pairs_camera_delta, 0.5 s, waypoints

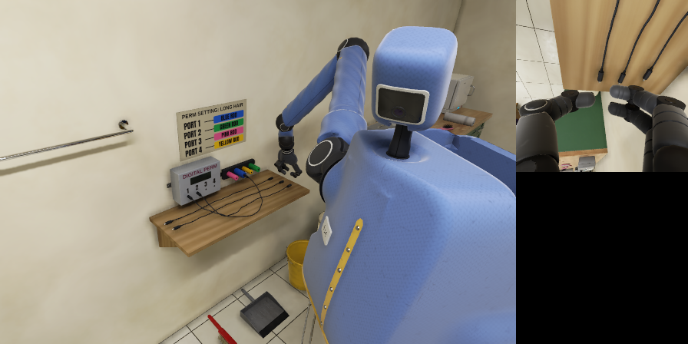R 171 8 1763, 13 64 75, -77 -42 48, 20, tips 0 -22 159, 15 21 160, -15 21 160. Base. Camera 1778, 3 -89 -45

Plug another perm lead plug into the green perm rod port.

position x=-1 y=+59 z=+49 rotation rx=-16.8 ry=-2.9 rz=+4.2 grip=+1 thumb thumb_x=+0 thumb_y=-1 thumb_z=+0 index index_x=+0 index_y=+1 index_z=+0 middle middle_x=+0 middle_y=+0 middle_z=+0 | base forward=+0 left=+0 turn_left=+0.0
